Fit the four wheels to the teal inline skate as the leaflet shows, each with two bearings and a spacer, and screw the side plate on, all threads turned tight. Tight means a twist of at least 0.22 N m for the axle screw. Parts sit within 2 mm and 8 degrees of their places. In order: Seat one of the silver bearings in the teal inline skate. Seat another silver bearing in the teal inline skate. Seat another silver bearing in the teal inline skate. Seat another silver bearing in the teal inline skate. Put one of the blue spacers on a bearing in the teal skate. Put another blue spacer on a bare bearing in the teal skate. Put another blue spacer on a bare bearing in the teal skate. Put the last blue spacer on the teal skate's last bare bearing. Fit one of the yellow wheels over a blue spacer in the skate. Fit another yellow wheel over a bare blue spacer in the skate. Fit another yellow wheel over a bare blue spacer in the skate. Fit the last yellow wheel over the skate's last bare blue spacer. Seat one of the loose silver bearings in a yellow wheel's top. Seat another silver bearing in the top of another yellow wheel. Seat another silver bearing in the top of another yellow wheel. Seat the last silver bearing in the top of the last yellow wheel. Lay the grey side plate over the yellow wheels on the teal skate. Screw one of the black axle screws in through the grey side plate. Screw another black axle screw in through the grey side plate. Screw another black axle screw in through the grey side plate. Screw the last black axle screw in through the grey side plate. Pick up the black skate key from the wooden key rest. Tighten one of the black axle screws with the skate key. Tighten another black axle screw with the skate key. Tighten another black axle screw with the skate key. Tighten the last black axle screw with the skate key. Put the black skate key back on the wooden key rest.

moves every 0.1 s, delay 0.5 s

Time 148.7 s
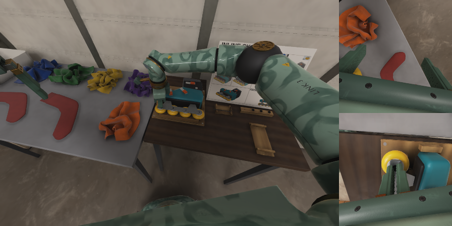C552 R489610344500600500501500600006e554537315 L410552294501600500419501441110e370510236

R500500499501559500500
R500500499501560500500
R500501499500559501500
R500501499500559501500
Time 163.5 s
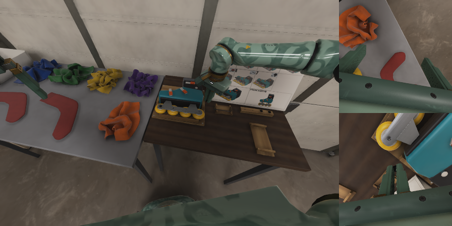C552 R542600344500600500426500567006e604531303 L410552294501600500419500441110e370509235

R465523498500467500500
R487528499500481501500
R499520500500492501500
R501507500
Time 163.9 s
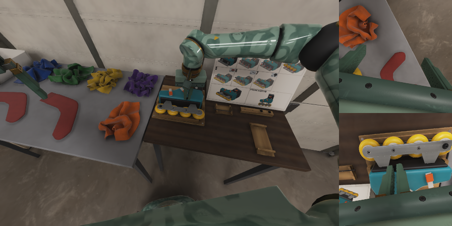C552 R516595342501600500400501495006e584526312 L410552294501600500419500441110e370509235

hold
hold
R502504498
R503507496
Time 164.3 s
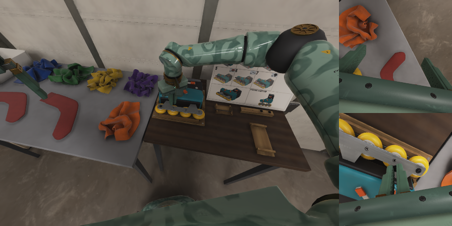C552 R504604341500600500411500454006e569529315 L410552294501600500419501441110e370509235

R503507496
R501504498
R500503499
R500504500
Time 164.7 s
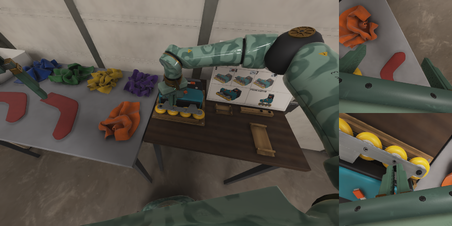C552 R504605341500600500411500454006e569531315 L410552294501600500419501441110e370510235

hold
hold
hold
R500501500
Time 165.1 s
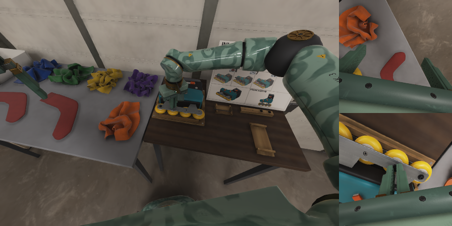C552 R504608340500600500411500454006e570532315 L410552294501600500419501441110e370509235

R500502500501503500500
R500502500501523500500
R500501500500544501500
R500501500500555501500
R500501500500557501500
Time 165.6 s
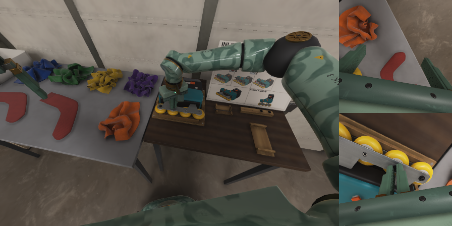C552 R505609340500600500411500454006e570533315 L410552294501600500419501441110e370509235

R500501500501557500500
R500501500501557500500
R500501500501557501500e502513499
R500501500501557501500
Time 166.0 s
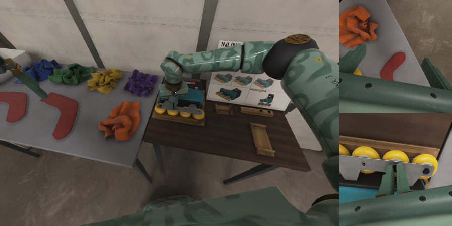C552 R505609340500600500400500494006e570534315 L410552294501600500419501441110e370509236

R500502500500558501500
R500502500500557501500
R500502500501557500500
R500502500501557500500
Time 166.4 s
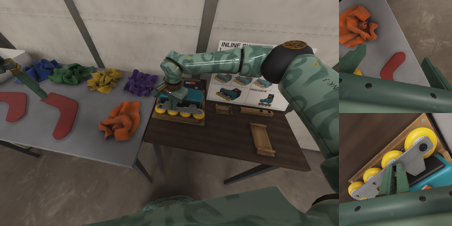C552 R504609341501600500428500569006e571537315 L410552294501600500419501441110e370510236

R500502500501557501500
R500502500500558501500e502517497
R500502499500557501500
R500502499500558500500
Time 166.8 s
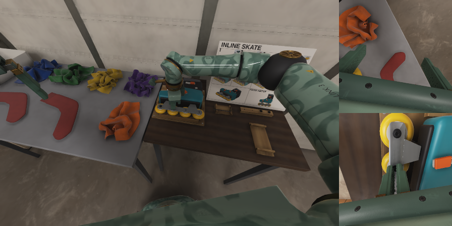C552 R504610341500600500503500600006e572542315 L410552294501600500419501441110e370510236

R500502499501557500500
R500502499501558500500
R500502499500557501500
R500502499500557501500
